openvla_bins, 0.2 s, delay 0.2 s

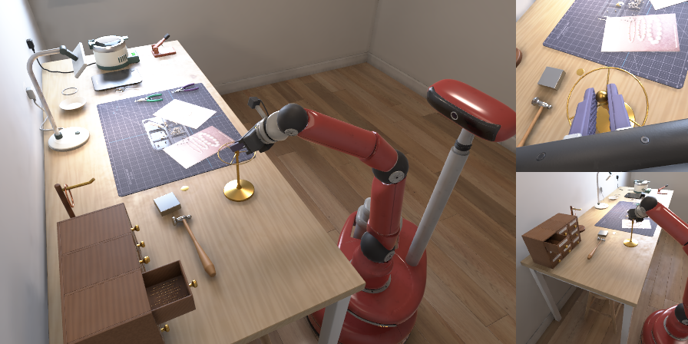R -61 -77 1066, -65 23 72, 51 -56 65, 15. Camera 822, -1 -76 -65

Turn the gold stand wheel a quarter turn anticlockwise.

128 128 128 128 105 109 29
